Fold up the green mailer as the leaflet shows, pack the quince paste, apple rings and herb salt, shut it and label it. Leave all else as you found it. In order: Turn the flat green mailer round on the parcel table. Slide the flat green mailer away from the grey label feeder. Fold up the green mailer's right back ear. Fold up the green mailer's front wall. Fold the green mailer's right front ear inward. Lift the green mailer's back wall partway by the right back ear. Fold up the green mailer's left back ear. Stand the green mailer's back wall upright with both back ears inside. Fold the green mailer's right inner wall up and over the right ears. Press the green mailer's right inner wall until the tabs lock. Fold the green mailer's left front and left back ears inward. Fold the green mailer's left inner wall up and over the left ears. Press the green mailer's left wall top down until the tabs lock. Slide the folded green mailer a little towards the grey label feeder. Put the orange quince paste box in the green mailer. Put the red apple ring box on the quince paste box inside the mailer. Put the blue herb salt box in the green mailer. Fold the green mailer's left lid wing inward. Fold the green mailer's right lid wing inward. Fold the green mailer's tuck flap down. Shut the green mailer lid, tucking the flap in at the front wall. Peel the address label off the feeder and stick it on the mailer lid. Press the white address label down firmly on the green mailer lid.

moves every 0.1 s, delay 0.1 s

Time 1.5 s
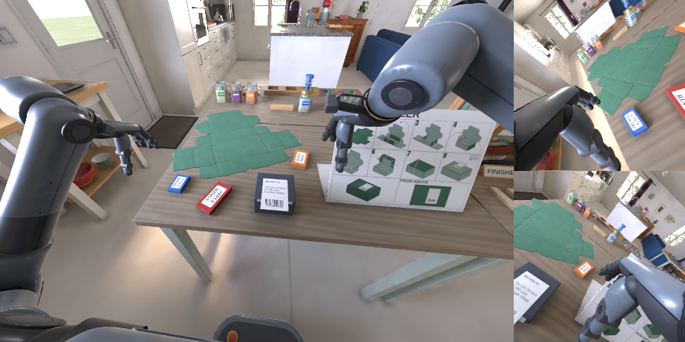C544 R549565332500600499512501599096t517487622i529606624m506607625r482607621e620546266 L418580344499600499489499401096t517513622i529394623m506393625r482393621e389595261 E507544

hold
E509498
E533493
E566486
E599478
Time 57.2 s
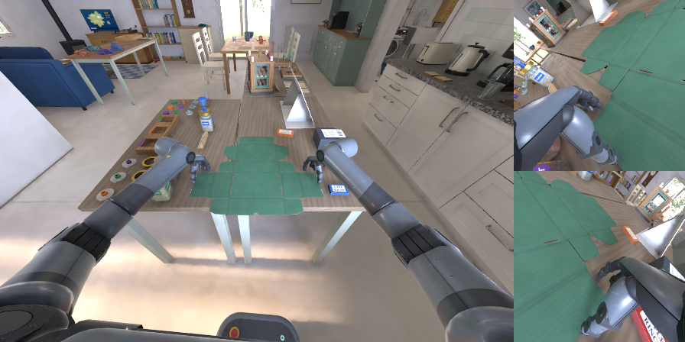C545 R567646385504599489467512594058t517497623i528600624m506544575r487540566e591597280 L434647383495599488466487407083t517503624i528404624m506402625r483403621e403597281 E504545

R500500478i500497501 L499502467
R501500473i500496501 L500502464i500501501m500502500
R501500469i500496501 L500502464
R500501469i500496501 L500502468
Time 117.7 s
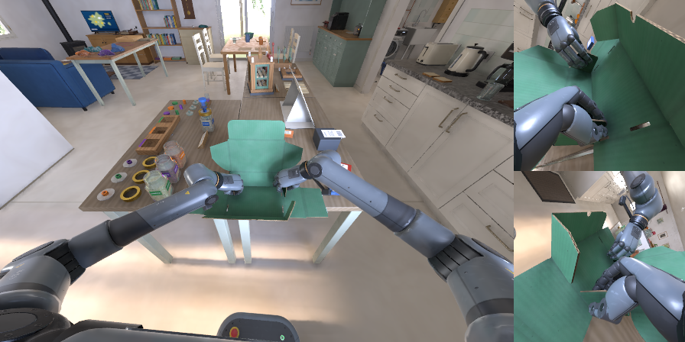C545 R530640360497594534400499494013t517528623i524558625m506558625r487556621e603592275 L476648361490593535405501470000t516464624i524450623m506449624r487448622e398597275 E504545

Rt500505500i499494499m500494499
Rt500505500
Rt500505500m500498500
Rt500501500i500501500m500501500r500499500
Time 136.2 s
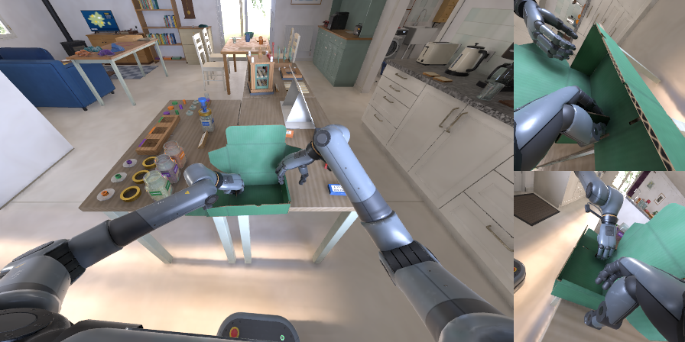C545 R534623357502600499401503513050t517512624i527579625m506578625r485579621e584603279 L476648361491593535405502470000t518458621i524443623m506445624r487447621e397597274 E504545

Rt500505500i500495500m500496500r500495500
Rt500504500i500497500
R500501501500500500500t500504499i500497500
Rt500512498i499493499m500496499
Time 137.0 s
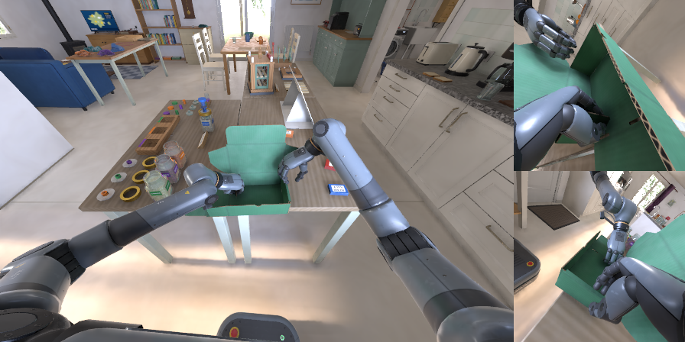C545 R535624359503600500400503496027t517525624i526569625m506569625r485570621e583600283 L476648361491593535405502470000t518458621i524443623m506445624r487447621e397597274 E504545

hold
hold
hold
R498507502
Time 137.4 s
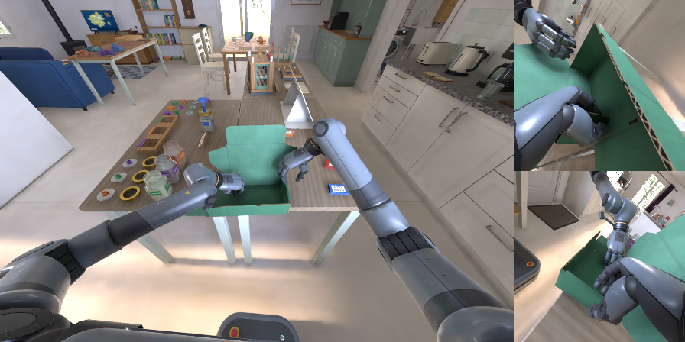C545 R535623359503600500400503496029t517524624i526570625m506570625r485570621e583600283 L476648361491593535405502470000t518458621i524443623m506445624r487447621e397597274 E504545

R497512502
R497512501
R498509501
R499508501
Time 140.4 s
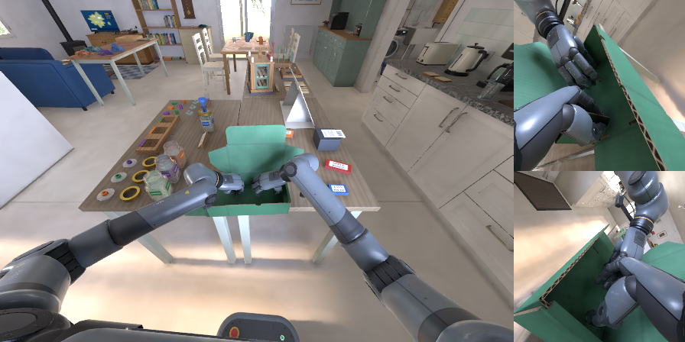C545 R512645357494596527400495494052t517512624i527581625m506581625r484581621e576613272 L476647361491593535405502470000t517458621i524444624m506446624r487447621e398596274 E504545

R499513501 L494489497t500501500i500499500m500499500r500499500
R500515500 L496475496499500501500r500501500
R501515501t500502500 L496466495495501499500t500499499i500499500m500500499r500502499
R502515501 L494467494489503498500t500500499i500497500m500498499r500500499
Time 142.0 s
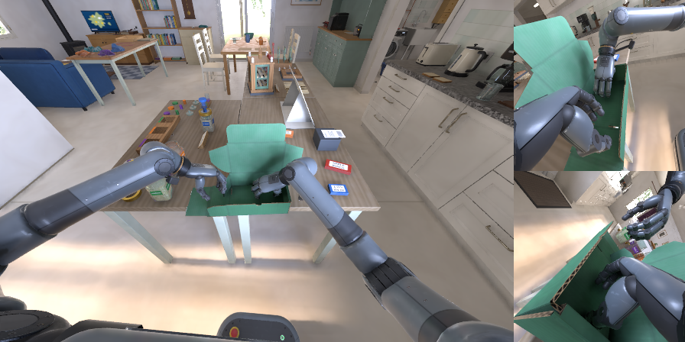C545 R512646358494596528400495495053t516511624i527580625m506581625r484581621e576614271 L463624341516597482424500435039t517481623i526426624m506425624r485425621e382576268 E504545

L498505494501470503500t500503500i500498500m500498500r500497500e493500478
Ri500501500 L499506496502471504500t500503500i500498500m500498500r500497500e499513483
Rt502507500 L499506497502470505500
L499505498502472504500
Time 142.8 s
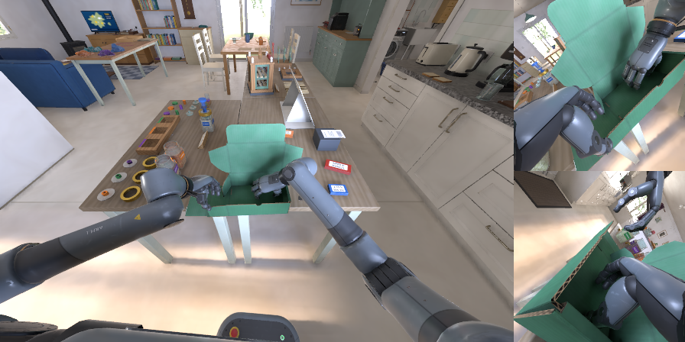C545 R512647358494596528400495495053t516512623i527582625m506581625r484581621e576614271 L461626337514599497480500402047t517485623i526422624m506422625r485421621e380582256 E504545

L500504503500499501500
Ri500499500 L500515502500496502500
L500528502500493502500
L500535503500492503500
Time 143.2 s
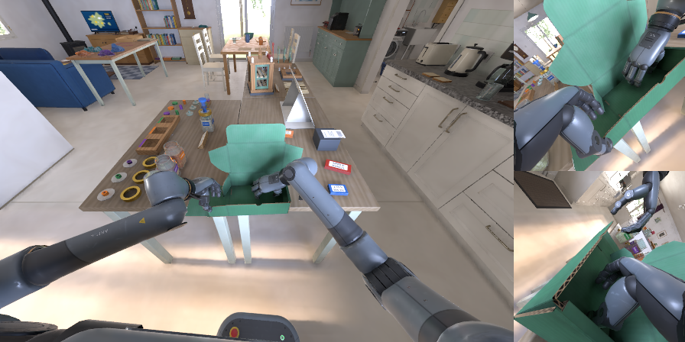C545 R512647358494596528400495495053t516512623i527582625m506581625r484581621e576614271 L461630337512599498484500401047t517485623i526422624m506422625r485421621e381584256 E504545

Rt503508500 L500533504500491503500t500499500r500502500
L499522509500489501500t500495500i500502500m500501500
L498511515500488498500t500497500m500502500
Rt503509501i500498500 L498503519500487497500t500496500r500503500
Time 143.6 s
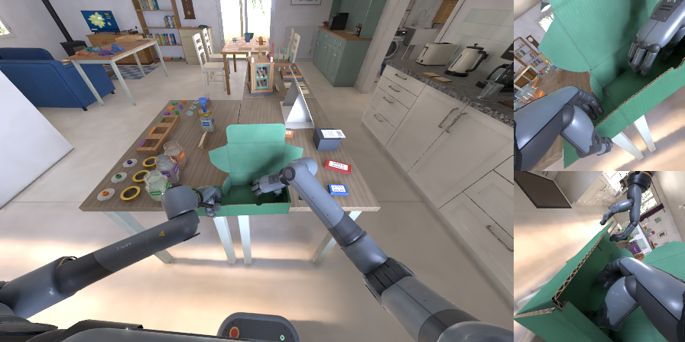C545 R512647358494596528400495495053t516512623i527582624m506581625r484581621e576614271 L461641339510599500499500400043t517483623i526423624m506422625r485423621e386594255 E504545

L498499521500488497500t501487498i499507499m500504499r500506500
L498499521500491498500t502475494i499513498m500507498
Rt503510500 L498501520500494499500t503473492i499514497m500507498r500503500
L499502519500496500500t503476491i499512497m500506498
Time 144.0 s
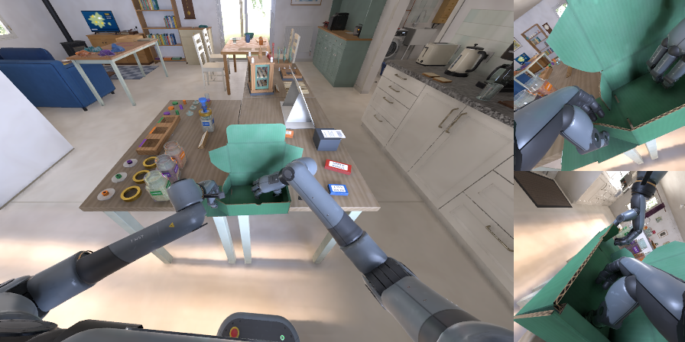C545 R512647358495596529400496495053t516512624i527581624m506581625r484581621e576613271 L461641346514599502514500401020t517467621i525433623m506428623r485428621e391599258 E504545

Ri500498501 L500503518499497501500t502488495i500506498m500503499
L510502516499501504500t501493499i499506499m500507500r500502500
L520502514499506507500t500499502i500504500r501506500e513501526
Ri500498500 L525502513499509509500t499505504i500501501m500504501
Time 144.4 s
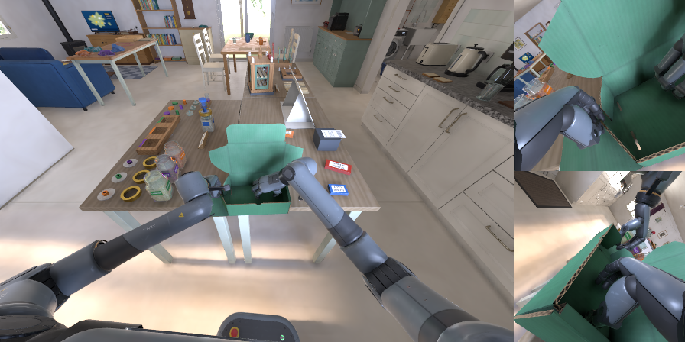C545 R512647358494596528400495495051t516513624i527581625m506581625r484581621e576613271 L464641353509600502514500401000t519452616i525441622m506437622r485431621e396600267 E504545

L526502513499510509500t499507504i500500501r500503500
Ri500499500 L526502510499508505500t499510504i500497501m500498501r500499500
Rt504504500 L526502506499507502500t499513504i501494502m500497501r500499500
R503515501t504502500 L525501504500507500500t500520503i501487502m500490501r499494500
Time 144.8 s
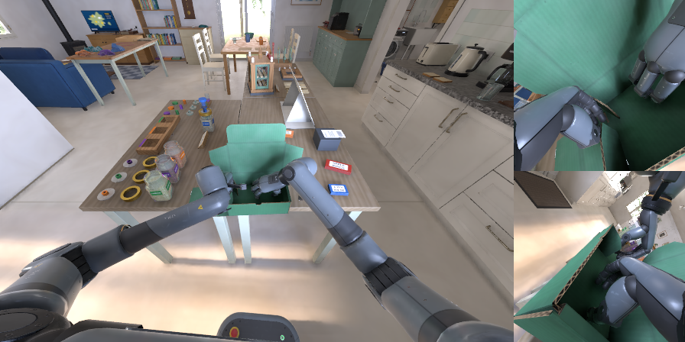C545 R511647358494596528400495494045t517519623i527580625m506581625r484581621e576613271 L475641356500600500501500400009t517463621i525439623m506436623r486433621e404601277 E504545

Rt503500500 L523501504500506500500t500512502i501494501m500497501r500499500
Rt503498500 L520501503500506500500t500514501i501490501m500494501r500495500
Rt503496500 L517502503500506500500t500508501i500496501m500498501r500499500
Rt503495501i500501500 L512502503500505500500t501512500i501493500m500491500r499493500
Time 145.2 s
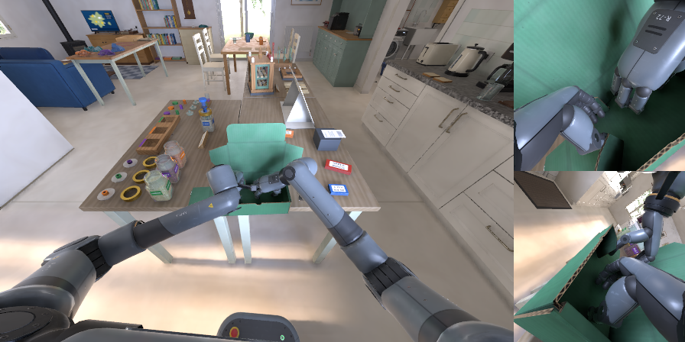C545 R511647358493596528400495494045t517519623i527580625m506581625r484581621e576613271 L484641356500600500492500400035t516480624i526427625m506430625r485429621e408602280 E504545

Rt504494501 L507502503499503500500t501506500i500499500m500495500r500498500
Rt504493501 L505502503499502500500t501509500i500495500m500490500r499494500
Rt504492501 L505502502500502500500t501513499i501491500m500486499r499490500
Rt504491501 L504501502t501519499i501486500m500480499r499486500
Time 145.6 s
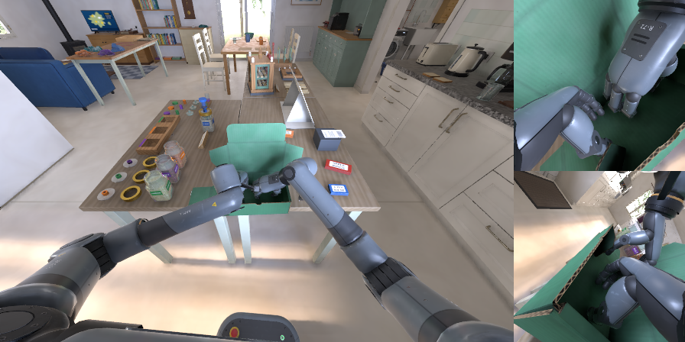C545 R511647358493596528400495494045t517518623i527580624m506581625r484581621e577613271 L486641357500600500488500401054t517490624i526421625m506418625r485421621e409602281 E504545

Rt504490501 L502499502t501522497i502483500m500476498r498483500
Rt504488501 L500490502t501524496i502484500m500474497r499485500e497494504
Rt504487501i500503500 L498480502t500511498i501495500m500486498r500495500
Rt504487501 L494475502499501498500t500508498i500496500m500486497r500495500
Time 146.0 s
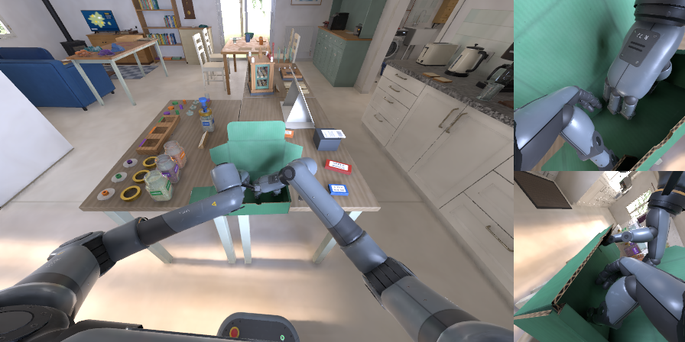C545 R511647358493596528400495494046t517518623i526579624m506581625r484581621e577613271 L487638356500600500488500401096t518514621i528403625m506398624r483404621e409601282 E504545

Rt504486501i500504501 L491475501499502496500t500505498i500495500m500487497r499494500
Rt504485501 L488478498499503496500t500507497i501492499m500489498r499491500
Rt504484501i500505501 L488479497499502496500t500502499m500494499
R504515500t504484501 L493488498t499494502m500505502
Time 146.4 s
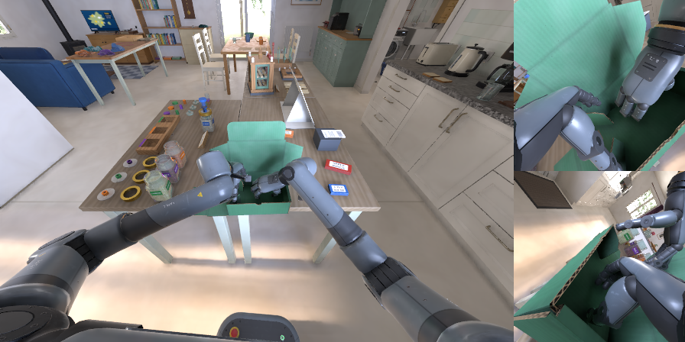C545 R511647358494596528400495494047t517516623i526578625m506581625r484581621e577613271 L483627355506600500485500401096t518520619i529396624m506383621r482396622e404598281 E504545

Ri501506500 L498497501t499492504m500511504
Rt504486500 Lm500511503
Lt500496502
Rt501501500i500498500m500499500
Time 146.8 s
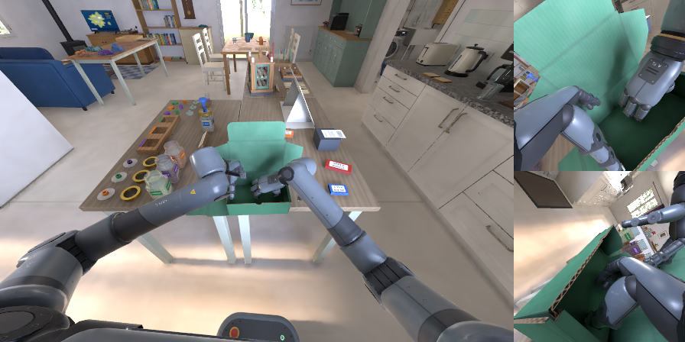C545 R511647358494596529400496494056t517509624i527582625m506581625r484581621e576613271 L481624354507600499485500401096t517513622i529397624m506394624r482395622e402596280 E504545

Rt501514499i499493499m500496499
Rt501526497i499486499m500494499
Rt502532495i499482498m500493499 L501502502
Rt503524496i499485499m500496500
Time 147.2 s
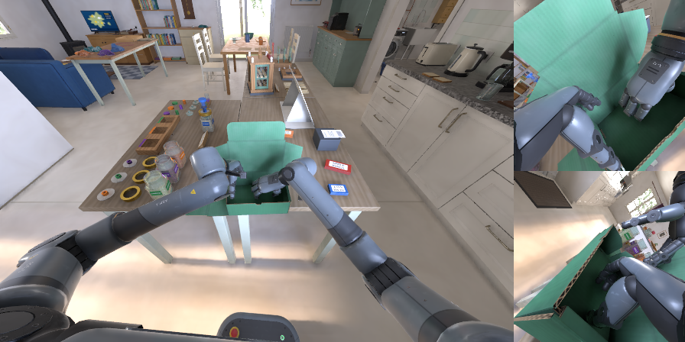C545 R511647358494596528400495495043t515519623i527581625m506576624r484581621e576614271 L481624354507600499485500401096t517511622i529397624m506395624r482395622e402596280 E504545

Rt501504499i499491499m500501500
Rt499478503i500502500m500507501
Ri500504501
Rt499479503 L502501503
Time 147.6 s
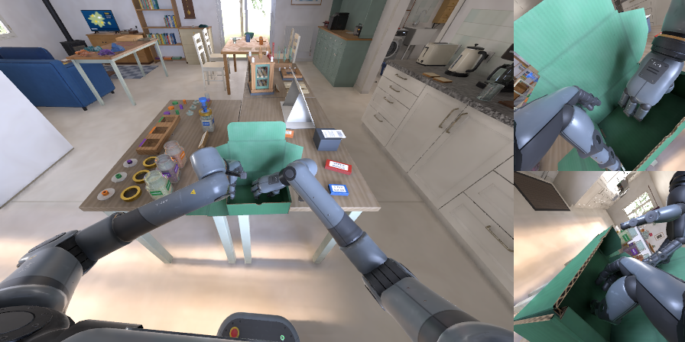C545 R511647357491596528400493494035t517528621i527579624m506579624r484581621e576614271 L481625354507600499485500401096t517511622i529397624m506395624r482395622e402597279 E504545

Rt500479502i500503501
R505514502t501479502
Rt501478501 L500502502
R505514502499500498500t502479501i500503501 L498502501500502500500i500499500r500501500
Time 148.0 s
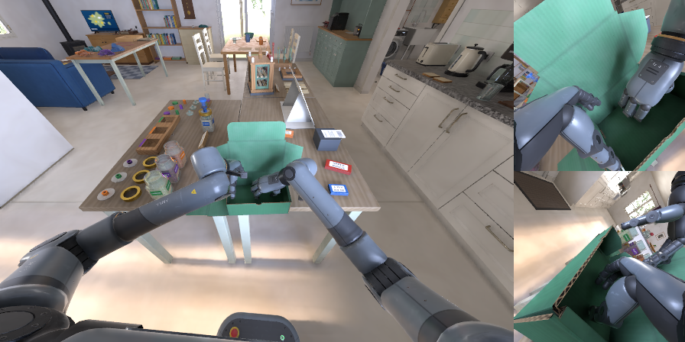C545 R511647358492596528400494494043t516521622i527580625m506581624r484581621e576614271 L482624354507600499485500401096t517511622i529397624m506395624r482395622e402597280 E504545

Rt502479500 L488502490506510500500t500501500i500498499r500500499
Rt503482500i500504500 L477502477513518499500t500499500i500499500
Rt504485500 L470502469516523499500t500501500i500499500m500499501r500498500
Rt505488500 L469502468516525499500i500499500e455461439
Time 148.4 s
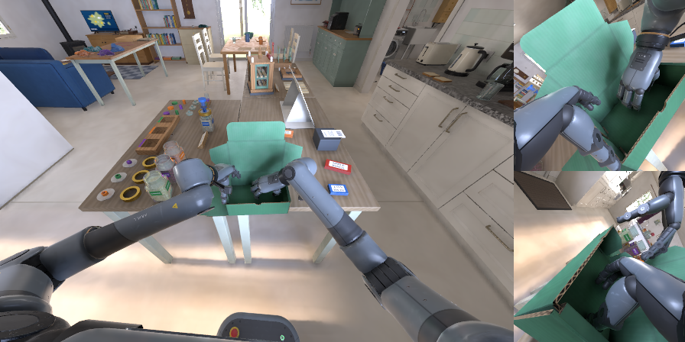C545 R511647358493596528400495493056t514508623i527581625m506581624r484581621e576613271 L473625346509599513462516409096t517511622i529395624m506395624r482395621e388591263 E504545

Rt505490500 L470503470516525499500m500499500e462450442
Rt505493500 L471503470516524499500t500501500i500499500
Rt506495500 L470503470517524500500
Rt506497500 L469504471517524499500m500499500
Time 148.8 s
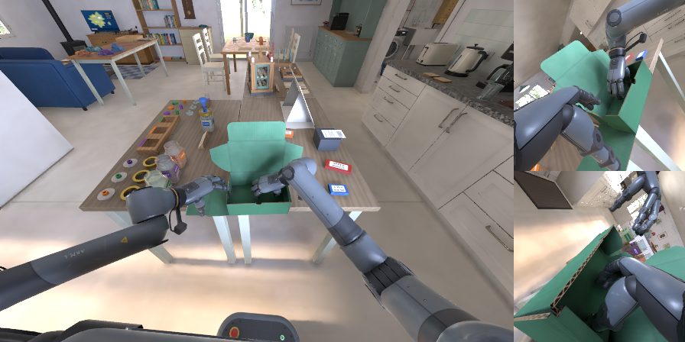C545 R511647358494596528400495494060t516504623i527581624m506581624r484581621e576613271 L460625332518593533433536435096t517512622i529395624m506394625r482394621e375569239 E504545

Rt505499501i500503501 L465515474515518493500
Rt505501501 L459527478514510487500e507511454
R503515501t505503501 L454535481514505484500
Rt505504500 L453539481513504483500
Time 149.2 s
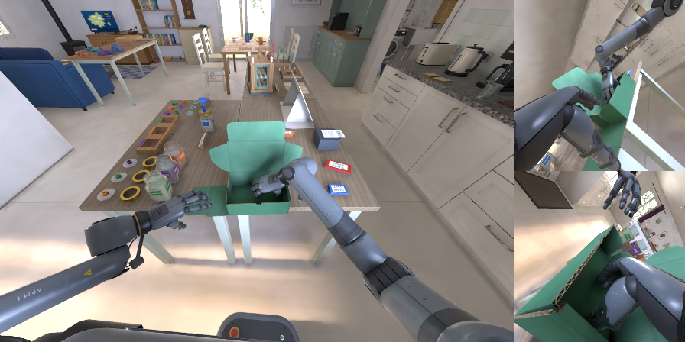C545 R511647358494596528400495494060t516505624i527582625m506581624r484581621e576613272 L444633321539579547430559460096t517512622i529396624m506393625r482394621e377568221 E504545

Rt505505500i500501500 L462544489511503485500
Rt505506500 L473551498508501489500
Rt505507500 L484554504505501493500
Rt505509500i500499500 L492554507503501495500
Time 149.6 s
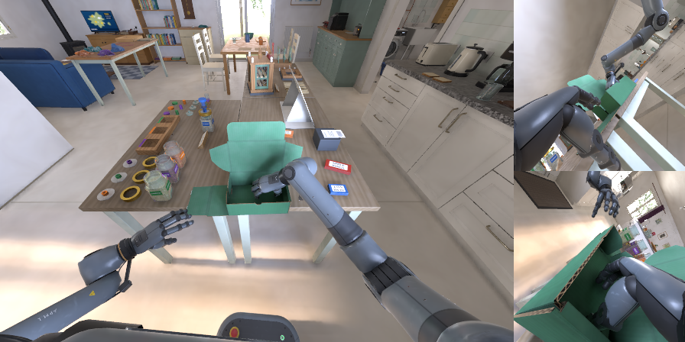C545 R511647358494596528400495494060t516506623i527583625m506581624r484581621e576613271 L432652317554563556441575471096t517512622i529396624m506393625r482394621e382585221 E504545

Rt505510500 L497550511502500497500
Rt505511500 L500543513501500499500
Rt505512500i500497501 L500530517
Rt505513500 L499516522499500500500
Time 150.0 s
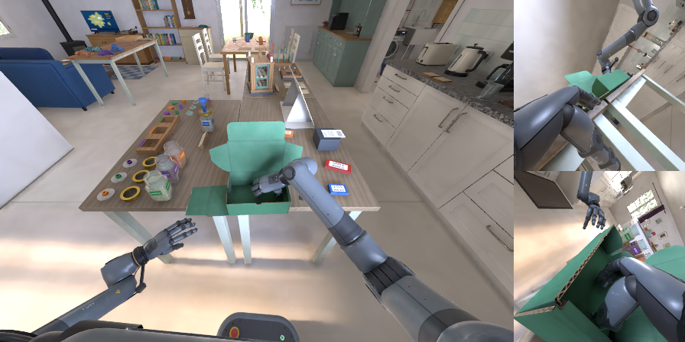C545 R512647358494596528400495494059t516506623i527584624m506581624r484581621e576613271 L432669321556560557443578474096t517512622i529396624m506393625r482394621e387597228 E504545

Rt505514500i500496501 L499503522
Rt505515500i500495500 L499493518
L499482512
Rt505514500i499494500 L499474507r500499500
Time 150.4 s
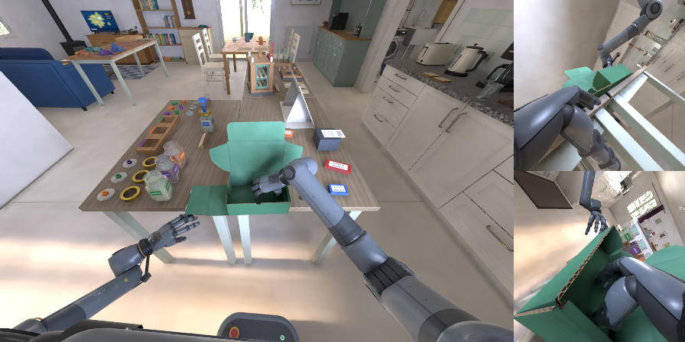C545 R512647358494596528400495494055t517510623i527584625m506581624r484581621e576613271 L432668329556560557443578474096t517512622i529396624m506393625r482394621e389601235 E504545

L500474507498499502500
Ri499494500 L500476512496499504500
L501477515494499505500
L502478515493499504500
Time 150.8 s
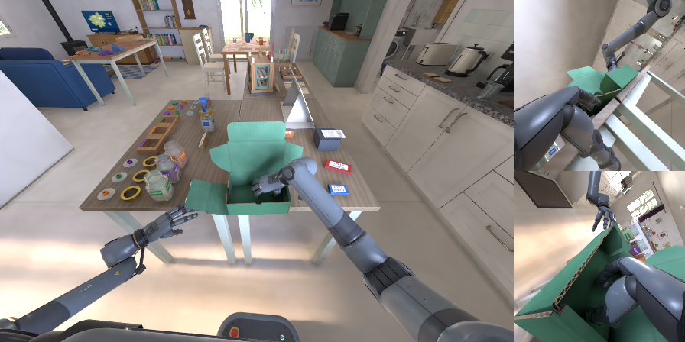C545 R511646358494596529400496494046t518518623i527582625m506581624r484581621e576613271 L431656333552566554440573469096t517512622i529396624m506393625r482393621e383591233 E504545

R503516501t503503500i499494499 L504478513492499502500
Rt502501500 L506477513491500502500
Rt502498500 L512475511487502501500
Rt502497501 L517472509484503500500
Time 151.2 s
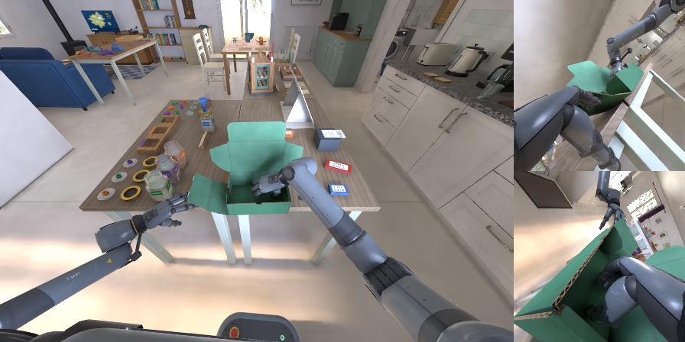C545 R511647358494596528400496494043t518521623i527580624m506581624r484581621e577613271 L433647336550573547438568461096t517512622i529396624m506393625r482393621e380584235 E504545

R504515501t502495501i500497500 L521472506482503500500m500499499
Rt502494501 L524475505482502499500
Rt501493501i500498500 L528480503482499497500i500496499
Rt501491501 L532483502482497496500
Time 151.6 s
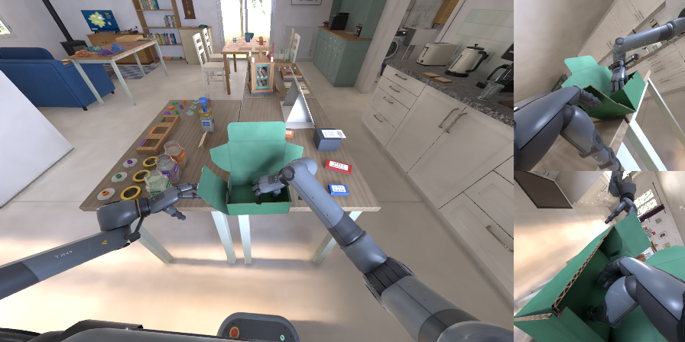C545 R511647358494596528400495494043t518520623i526579624m506581624r484581621e577613271 L443635337552582525437556446096t517513622i529397625m506393624r482393621e375570243 E504545

Rt501490501 L533488500483494495500i500495499m500501501
Rt501489502i500499501 L534492498485491492500
Rt501487502i500500501 L535496496487489490500i500497499
Rt500486501 L534498497488488489500
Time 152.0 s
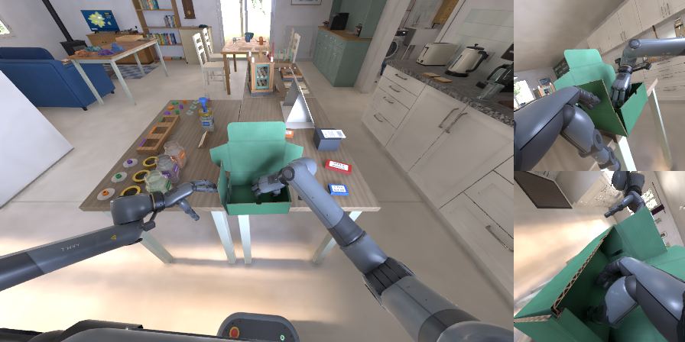C545 R511646358494596528400495494043t518519623i526578625m506581624r484581621e577613271 L459630335560579511452546425096t517513622i529393623m506393625r482393621e375568246 E504545

Rt500485501i500502500 L527498505488488490500
Rt500484500 L519498514487488491500
Rt500483500i500503500 L516497519486487491500
Rt500482500i500504500 L516499519487487492500
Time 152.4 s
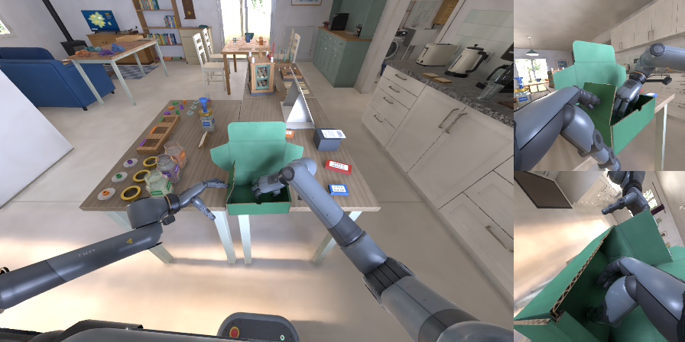C545 R511647358494596529400495494044t517518623i526578625m506581624r484581621e577614271 L468628338568572509472538412096t517513622i529392623m506393625r482393621e377576246 E504545

Rt500481500i500505500 L516502515494488494500i500501500
Rt500482500 L515505510503488497500
Ri501506500 L513508506509486500500m500499500
Rt503494500 L512508504513486502500
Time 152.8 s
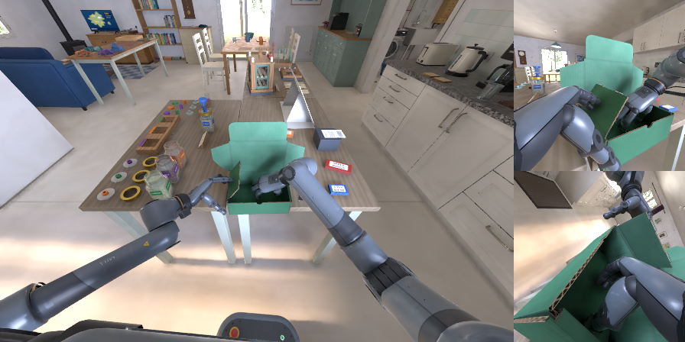C545 R512647358493596528400495494059t515504624i526578624m506581624r484581621e577613271 L474629342571566523495538408096t517513622i529394623m506394625r482393621e389600236 E504545

R503515500t504497500i501506501 L512505508510493506500
Rt504499500i501507501 L513501513505500510500
Rt504501500 L512501512501503515500
Rt505502500i501507501 L511503508498503518500
